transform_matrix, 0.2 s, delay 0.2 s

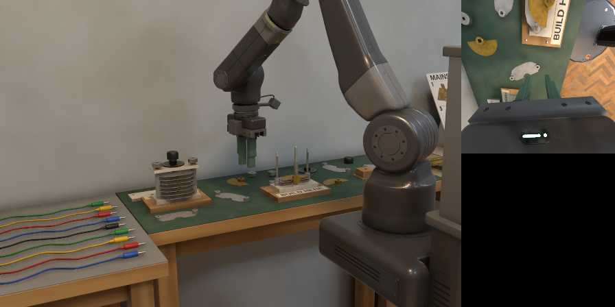R 473 153 109, -1 1 -100, -98 -19 0, 28. Base. Camera -826 749 494, 89 -38 -25, -40 -92 -3
matrix: 0.188 -0.982 -0.005 0.473 -0.982 -0.188 0.011 0.153 -0.011 0.003 -1.000 0.109; gripper: 0.028
base: 0.000 0.000 0.000

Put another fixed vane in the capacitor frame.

matrix: 0.137 -0.991 -0.001 0.474 -0.991 -0.137 -0.003 0.159 0.003 0.001 -1.000 0.053
